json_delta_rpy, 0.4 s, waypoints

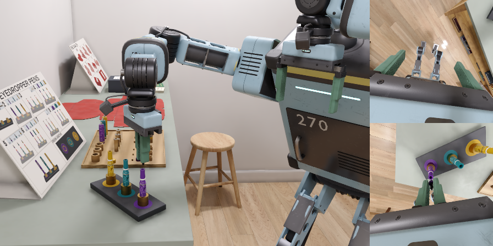R 554 -268 153, -1 -1 -100, -20 -98 1, 10. L 364 42 326, 0 0 -100, 0 -100 0, 110. Base. Camera 1083 392 526, -68 -66 -32, -71 71 2

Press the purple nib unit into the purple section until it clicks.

{"right": {"position": {"x": 1.3, "y": 0.1, "z": -8.0}, "rotation": {"roll": -0.2, "pitch": -0.6, "yaw": 0.0}, "grip": 0.00}, "left": {"position": {"x": -0.7, "y": -0.8, "z": 0.4}}, "base": {"forward": 0.0, "left": -0.1, "turn_left": 0.0}}
